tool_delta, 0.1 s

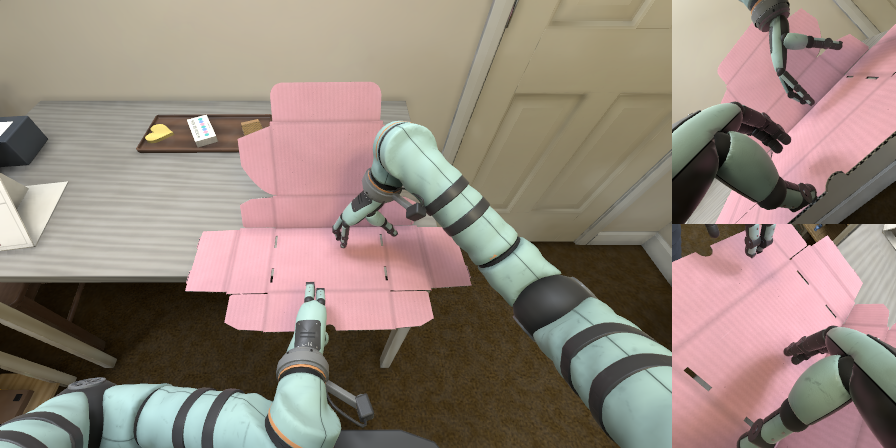R 61 486 346, 31 95 0, -95 31 -1, 81, tips 13 -10 103, 18 89 104, 3 90 105. L -31 499 200, -1 86 50, 2 50 -86, 47, tips 13 -10 104, 17 -69 105, 4 -69 105. Base. Head 0 43. Camera 1334, 0 79 61, 100 0 0

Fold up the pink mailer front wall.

R496508513500499499500t500500500i500500500m500500500 L495504498500500500492t500492500i500505500m500501500 B500500500
